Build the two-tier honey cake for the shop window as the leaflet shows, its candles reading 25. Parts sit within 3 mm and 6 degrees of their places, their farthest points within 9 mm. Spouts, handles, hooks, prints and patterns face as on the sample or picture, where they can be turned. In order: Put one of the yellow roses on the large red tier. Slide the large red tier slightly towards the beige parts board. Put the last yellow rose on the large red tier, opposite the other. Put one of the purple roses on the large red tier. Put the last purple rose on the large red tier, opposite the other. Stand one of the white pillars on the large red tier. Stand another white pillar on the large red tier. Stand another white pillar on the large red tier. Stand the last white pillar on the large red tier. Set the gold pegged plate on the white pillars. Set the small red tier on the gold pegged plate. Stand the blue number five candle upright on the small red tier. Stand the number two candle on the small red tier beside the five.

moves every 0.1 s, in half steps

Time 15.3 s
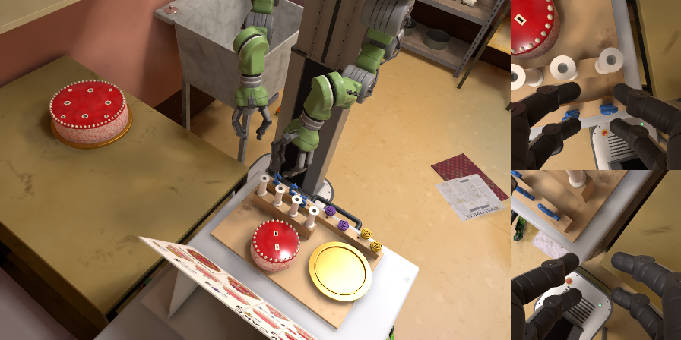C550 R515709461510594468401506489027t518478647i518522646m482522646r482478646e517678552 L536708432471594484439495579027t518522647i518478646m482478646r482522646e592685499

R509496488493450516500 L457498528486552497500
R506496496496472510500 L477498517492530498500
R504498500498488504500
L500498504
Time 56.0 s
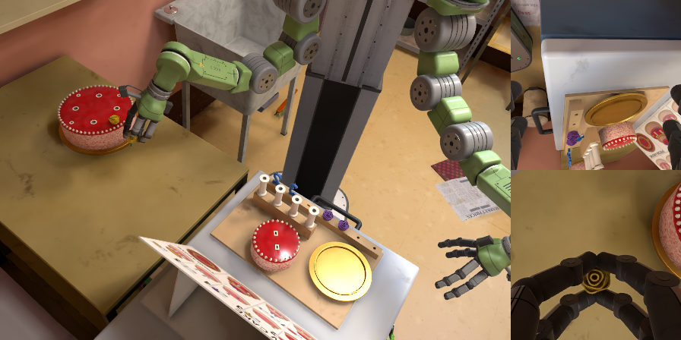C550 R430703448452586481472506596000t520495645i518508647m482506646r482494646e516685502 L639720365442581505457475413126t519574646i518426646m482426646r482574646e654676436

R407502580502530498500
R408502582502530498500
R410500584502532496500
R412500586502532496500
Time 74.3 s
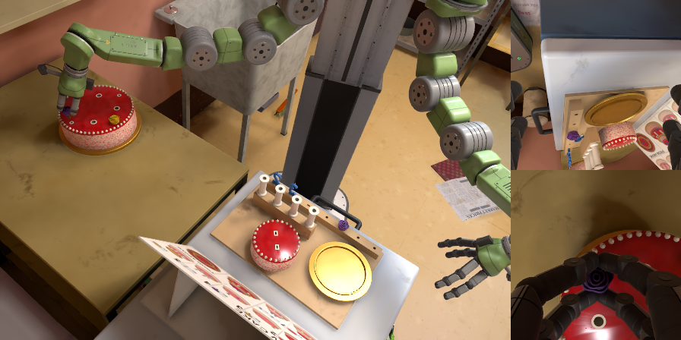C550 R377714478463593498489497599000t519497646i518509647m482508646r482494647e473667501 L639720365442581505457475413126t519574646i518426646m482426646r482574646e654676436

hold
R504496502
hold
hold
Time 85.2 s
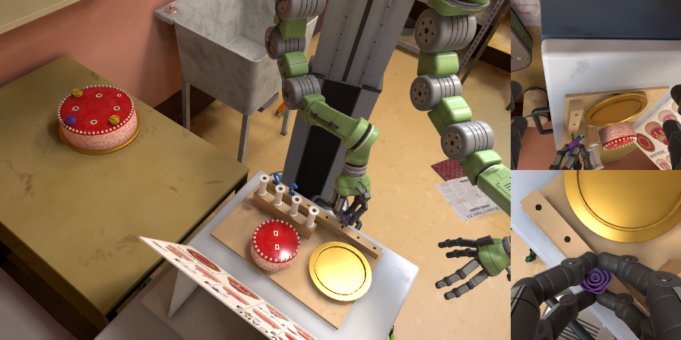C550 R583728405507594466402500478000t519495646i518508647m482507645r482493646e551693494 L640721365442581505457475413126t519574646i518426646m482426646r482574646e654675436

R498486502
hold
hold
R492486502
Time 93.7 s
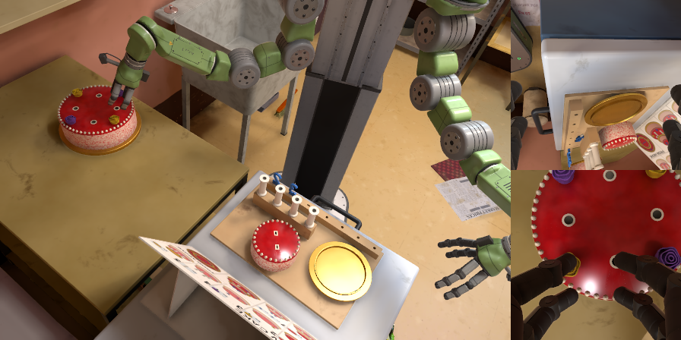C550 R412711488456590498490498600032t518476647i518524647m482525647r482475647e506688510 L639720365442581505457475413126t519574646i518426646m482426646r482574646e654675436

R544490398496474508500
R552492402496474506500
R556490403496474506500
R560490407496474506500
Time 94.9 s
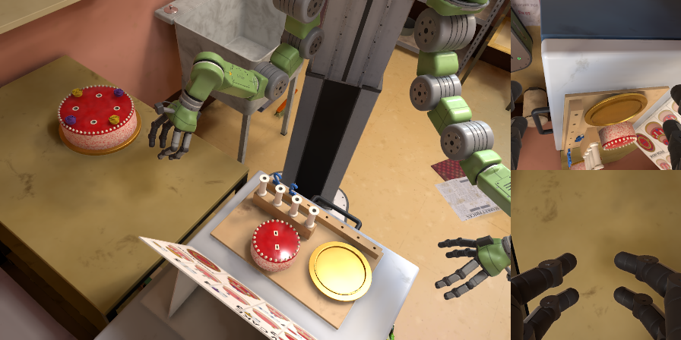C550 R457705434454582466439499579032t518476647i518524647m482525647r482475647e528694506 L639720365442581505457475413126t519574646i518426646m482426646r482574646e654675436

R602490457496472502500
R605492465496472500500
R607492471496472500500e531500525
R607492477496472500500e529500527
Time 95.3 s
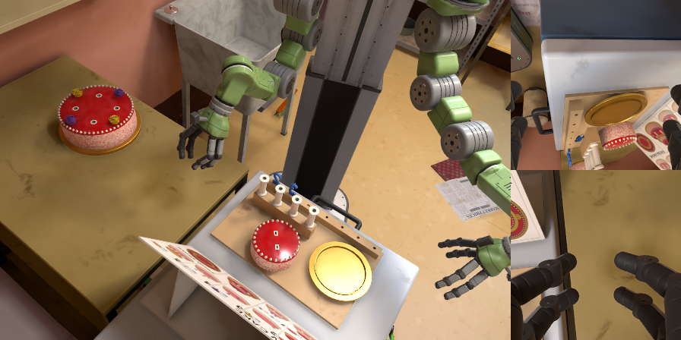C550 R479703426461581456425500566032t518476647i518524647m482525647r482475647e535695510 L640721365442581506457475413126t519574646i518426646m482426646r482574646e654675436

R609490483498472500500e525500527
R610492489498470500500e521502527
R610492493498470500500e517502529
R612494497498468500500e513502531
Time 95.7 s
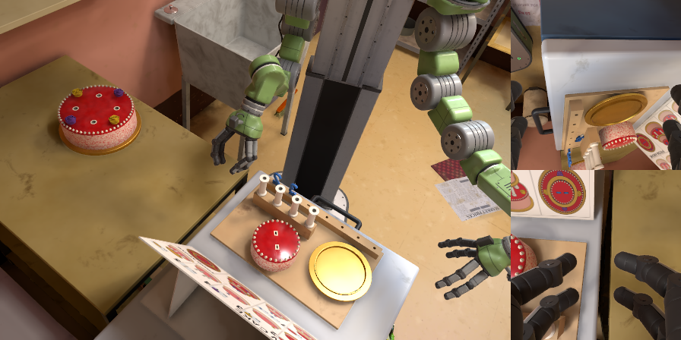C550 R502701423469579447413499549032t518476647i518524647m482525647r482475647e539695517 L640721365442581506457475413126t519574646i518426646m482426646r482574646e654675436

R608496501498470498500e509502530
R592514504498474498500e505506532
R570532505498478498500
R540538504500486498500
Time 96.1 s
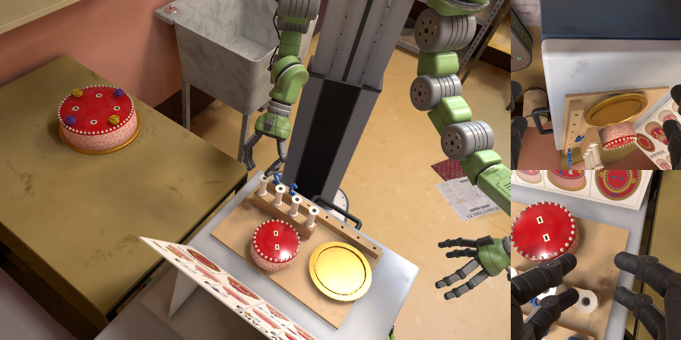C550 R522704423480579442405499532032t518476647i518524647m482525647r482475647e541696524 L640721365442581505457475413126t519574646i518426646m482426646r482574646e654675436

R516534503
R502520502
hold
hold
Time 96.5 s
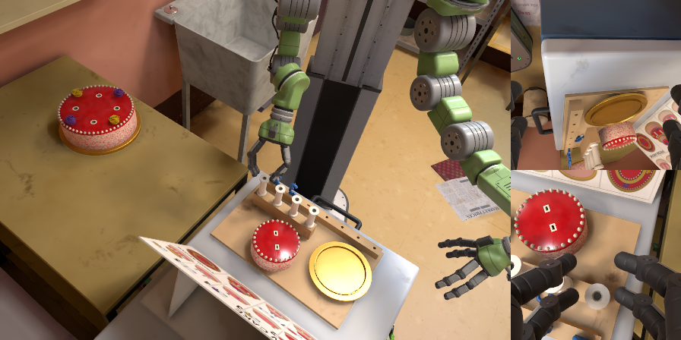C550 R524708423482579441405500530032t518476647i518524647m482525647r482475647e541698526 L640721365442581505457475413126t519574646i518426646m482426646r482574646e654675436

hold
R498508504
R498518504
R498530504
R498534504t500503500i500497500m500496500r500503500
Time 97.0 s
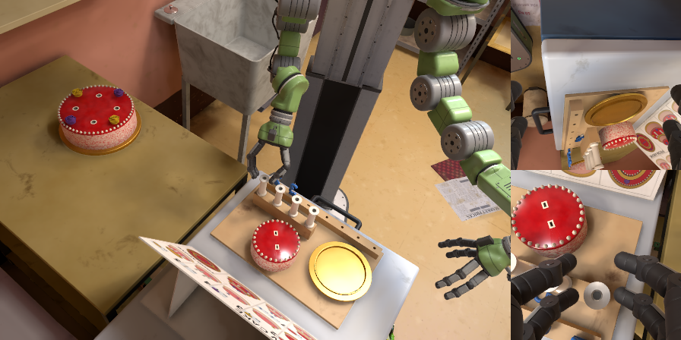C550 R524712423482579441405500530032t518476647i518524647m482525647r482475647e541699528 L640721365442581505457475413126t519574646i518426646m482426646r482574646e654675436

R498532504t500505500i500495500m500494500r500505500
R500524502t500505500i500495500r500505500
R500514502t500505500i500495500m500494500r500505500
Rt500505500i500495500m500494500r500505500
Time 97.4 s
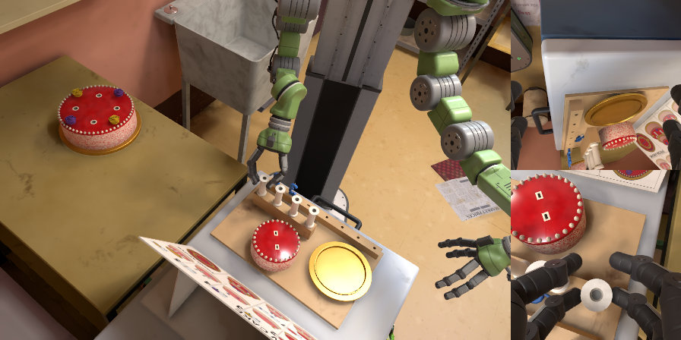C550 R524717423482579441405500530022t518481647i518519647m482519647r482480647e541700530 L640721365442581505457475413126t519574646i518426646m482426646r482574646e654675436

Rt500505500i500495500m500494500r500505500
Rt500505500i500495500m500494500r500505500
Rt500505500i500495500m500499499r500501500
Rt500505500i500495500r500500499
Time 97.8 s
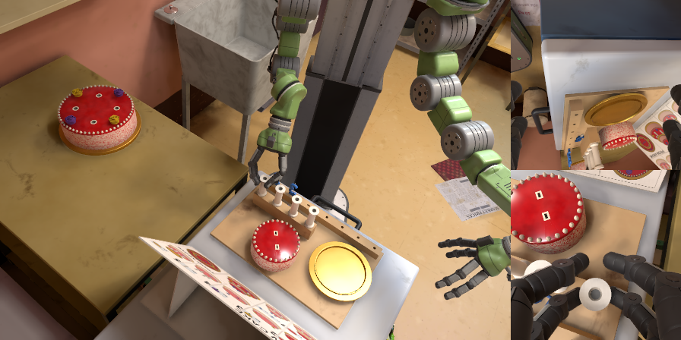C550 R524717424482579441405500530011t518487647i518514647m482516648r482483647e541700530 L640721365442581505457475413126t519574646i518426646m482426646r482574646e654675436

Rt500505500i500495500
R498496502t500505500i500495500
R498484502t500505500i500495500
R498470502i500495500
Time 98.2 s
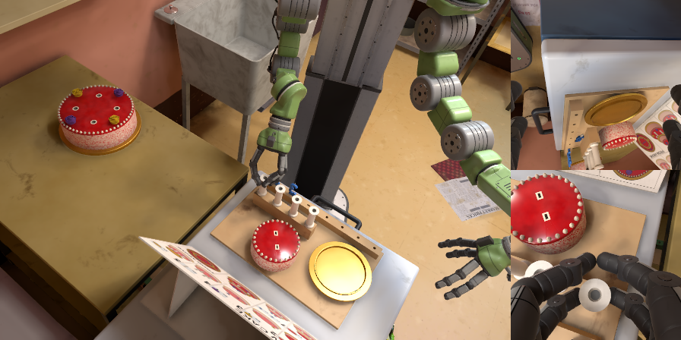C550 R524717424482579442405500530000t518493647i518509647m482516647r482482647e541700530 L640721365442581505457475413126t519574646i518426646m482426646r482574646e654675436

R498452502t500503498i500494497m500493498r500507498
R498442502t500509495i500486492m500484494r500516494
R498446502t500503498i500495497m500493498r500507498
R500460502t500502499i500497499m500495499r500504499
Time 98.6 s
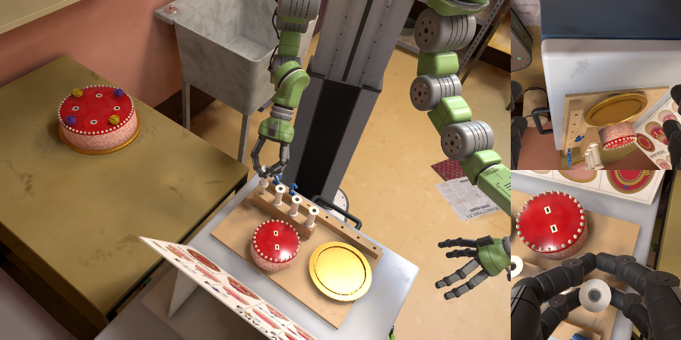C550 R524706423482579441405500530000t518495646i518506646m482515646r482483646e541697525 L640721365442581505457475413126t519574646i518426646m482426646r482574646e654675436

R500478502t500501499i500498499m500496498
Rm500495498
R498498504
hold
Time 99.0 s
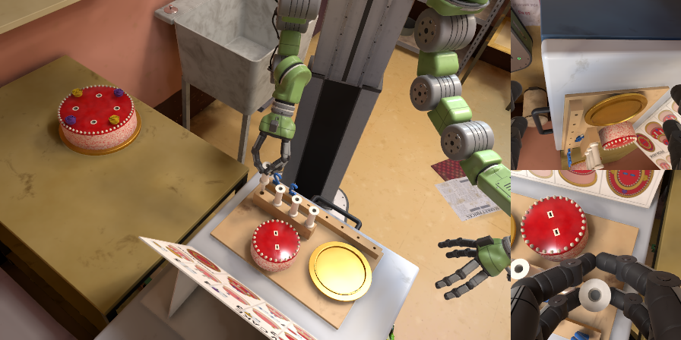C550 R524703423482579442405500530000t518494646i518507646m482515647r482483647e541696524 L640721365442581505457475413126t519574646i518426646m482426646r482574646e654675436

hold
Ri500496498
hold
R492498502
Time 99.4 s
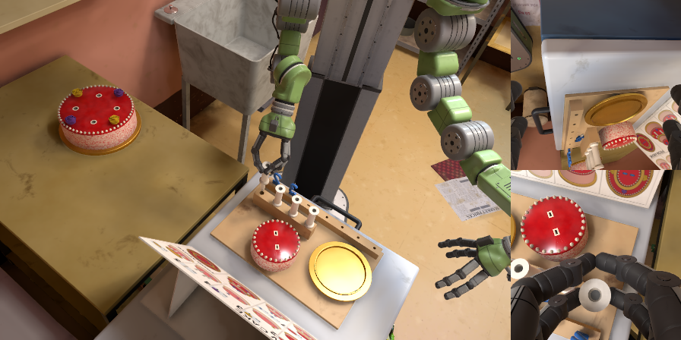C550 R524703424482579441405500530000t518494646i518507646m482515647r482483647e541696524 L640721365442581505457475413126t519574646i518426646m482426646r482574646e654675436

R478496501500506500500i500497499
R458492502500512500500
R434488503498520500500
R414486504498528500500
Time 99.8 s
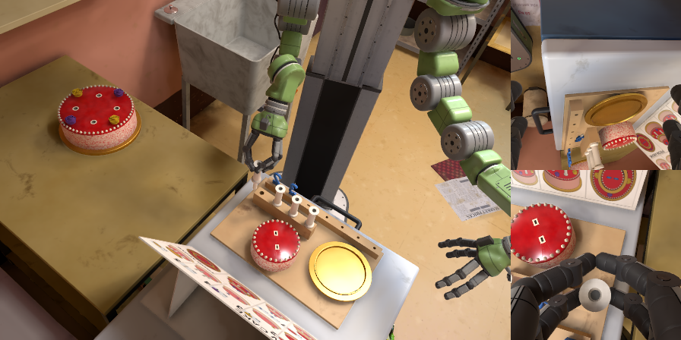C550 R516702423477579443407500537000t518494646i518507646m482515647r482483647e540696522 L640721365442581505457475413126t519574646i518426646m482426646r482574646e654675436

R398484505500534500500
R388482509500536502500
R386482513500538502500
R387484515500538502500
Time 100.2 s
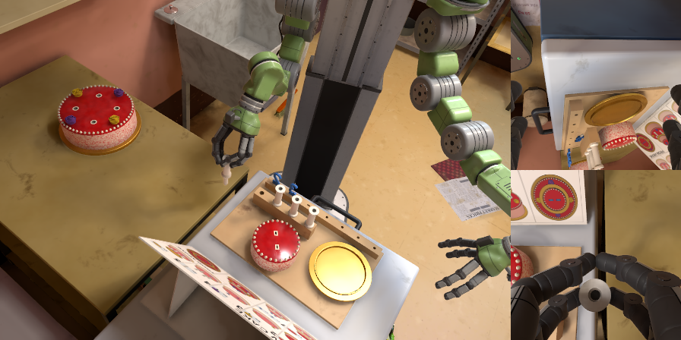C550 R497699424466579449417500556000t518494646i518507646m482515647r482483647e538694514 L640721365442581505457475413126t519574646i518426646m482426646r482574646e654675436

R387484519500538500500
R389484523500540500500
R389486527498540502500
R391488529498540502500
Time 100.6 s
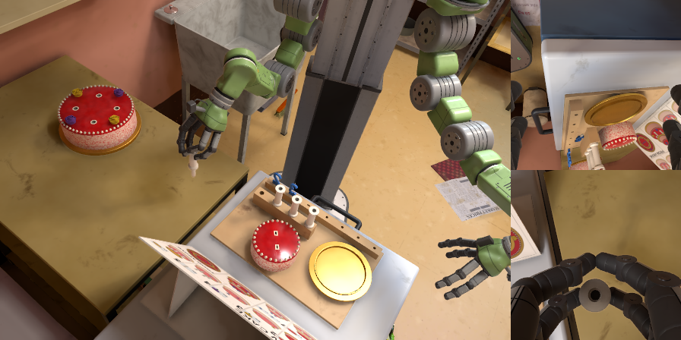C550 R470696428452579462438501579000t518494646i518507646m482515647r482483647e532692506 L640721365442581505457475413126t519574646i518426646m482426646r482574646e654675436

R389488535500540502500
R392488537500540502500
R394490541500540502500
R398490545500540502500
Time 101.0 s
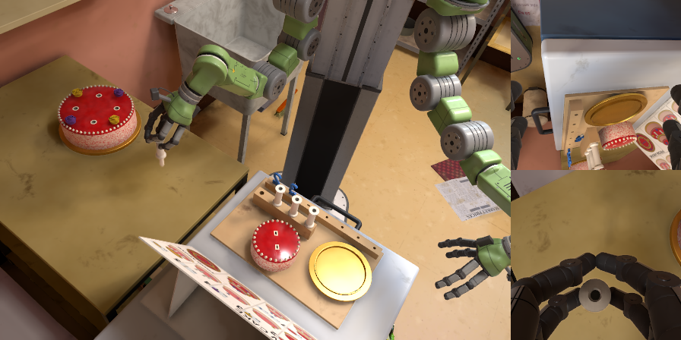C550 R447694436443579476463501593000t518494646i518507646m482515647r482483647e523689499 L639721365442581505457475413126t519574646i518426646m482426646r482574646e654675436

R398490549500540500500
R400490552500540500500
R402490556500540502500
R404490558500540502500
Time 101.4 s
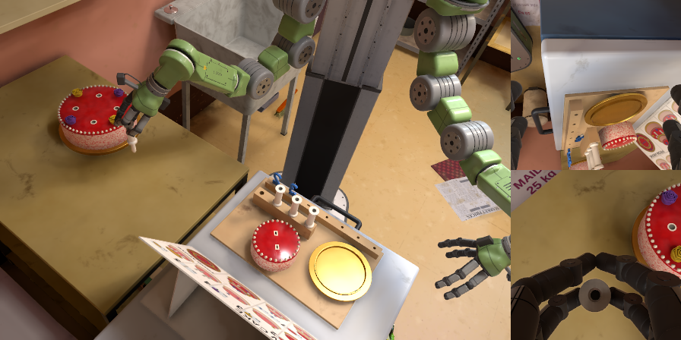C550 R426692446439579494490500600000t518494646i518507646m482515647r482483647e512684495 L639720365442581505457475413126t519574646i518426646m482426646r482574646e654675436

R405488562500540502500
R407488566500540502500
R411490570498540502500
R413490574500540502500
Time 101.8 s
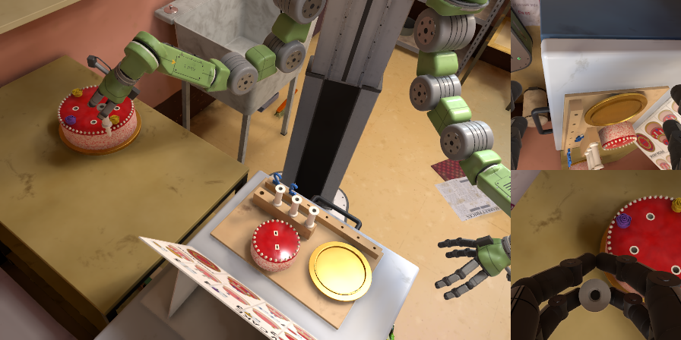C550 R407690460439579511519501598000t518494646i518507646m482515647r482483647e500678492 L639720365442581505457475413126t519574646i518426646m482426646r482574646e654675436

R415490576500538502500
R417490580500538502500
R420492582500538502500
R422492584500538502500
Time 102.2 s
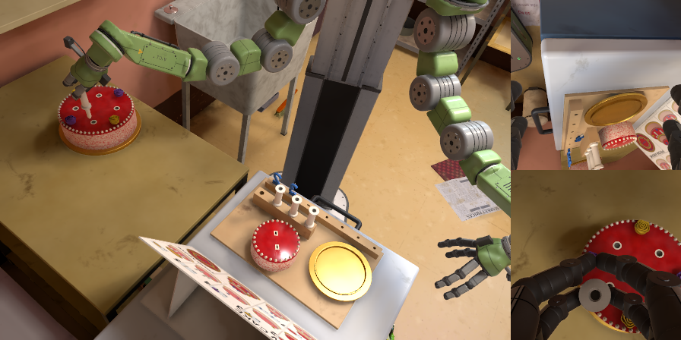C550 R389688476445579527545501589000t518494646i518507646m482515647r482483647e486670492 L639720365442581505457475413126t519574646i518426646m482426646r482574646e654675436

R424494585500536502500
R432504583500534502500
R445522570500528502500
R464534550500520502500
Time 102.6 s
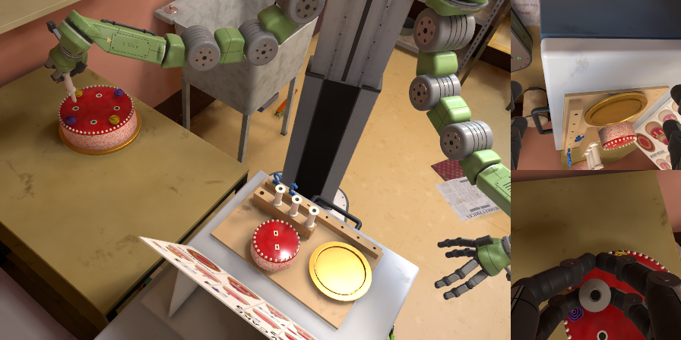C550 R374690493453578540565501576000t518494646i518507646m482515647r482483647e474662495 L639720365442581505457475413126t519574646i518426646m482426646r482574646e654675436

R483536527
R496528508500502502500
hold
hold
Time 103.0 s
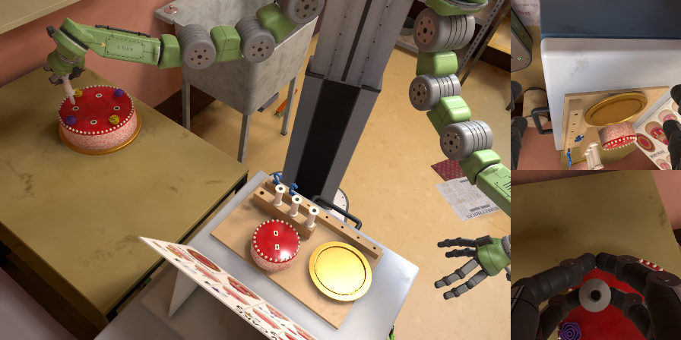C550 R372696497454578542569501573000t518494646i518507646m482515647r482483647e472663496 L639720365442581505457475413126t519574646i518426646m482426646r482574646e654675436

hold
hold
hold
hold
R506498502
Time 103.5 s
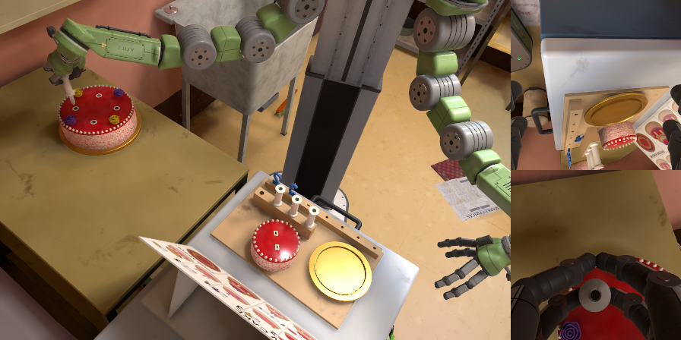C550 R372696496454578542568501573000t518494646i518507646m482515647r482483647e472663496 L639720365442581505457475413126t519574646i518426646m482426646r482574646e654675436

hold
hold
hold
hold
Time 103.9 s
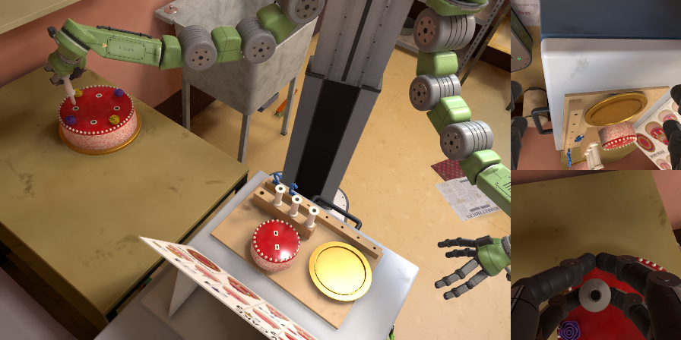C550 R372696496454578542568501573000t518494646i518507646m482515647r482483647e472663496 L639720365442581505457475413126t519574646i518426646m482426646r482574646e654675436

R504508500498500500500
R504520500
R504524500498500500500
R502522502
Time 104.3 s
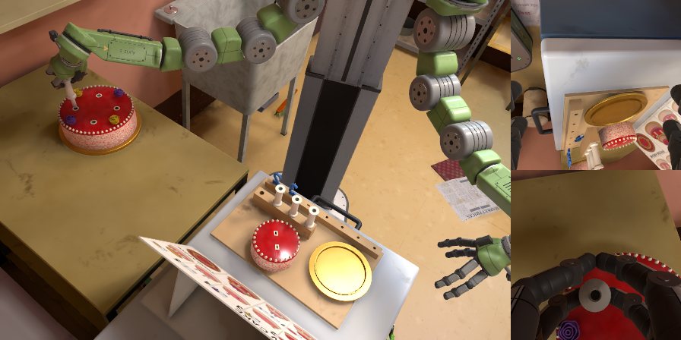C550 R372699496454578541568502573000t518494646i518507646m482515647r482483647e473665496 L639720365442581505457475413126t519574646i518426646m482426646r482574646e654675436

R502526502
R502534502
R504544502
R504550502
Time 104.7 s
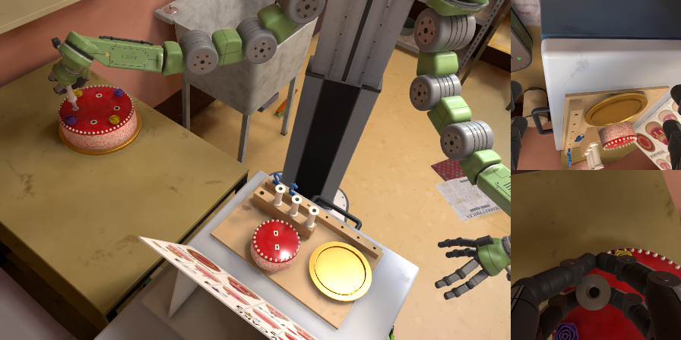C550 R373706496454578541568502573000t518494646i518507646m482515646r482483646e473668496 L639720365442581505457475413126t519574646i518426646m482426646r482574646e654675436

R502546502t500505498i500493497m500492497r500509497
R502540502t500512495i500483492m500482493r500518493
R500524502t500517491i500476486m500475488r500525488
hold
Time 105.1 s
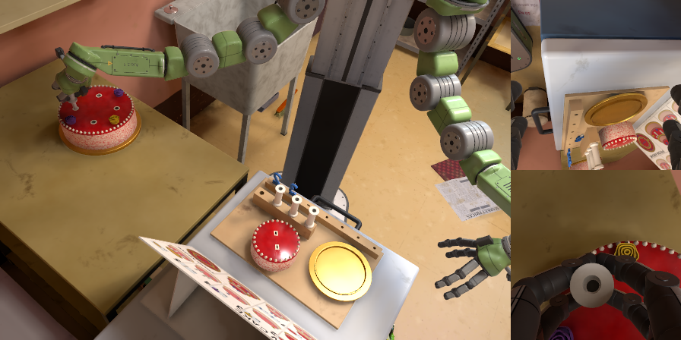C550 R373712496454578541568502573000t518495646i518506646m482514646r482485646e474670497 L639720365442581505457475413126t519574646i518426646m482426646r482574646e654675436

hold
hold
R504510500
R506518498
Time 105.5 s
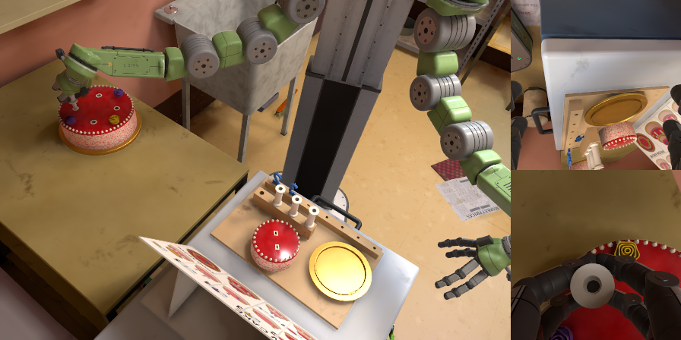C550 R373713496454578541568502573000t518495645i518506645m482514645r482485645e474670497 L639720365442581505457475413126t519574646i518426646m482426646r482574646e654675436

R504530500
R502540502
R502548502
R502550502
